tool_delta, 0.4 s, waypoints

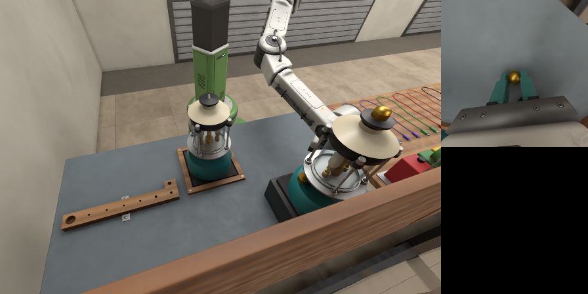R 385 613 471, 0 100 0, 85 0 -53, 27. Base. Camera 637, 3 75 67, 100 -4 0

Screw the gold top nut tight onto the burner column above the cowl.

R453421390500500499474 B500500500
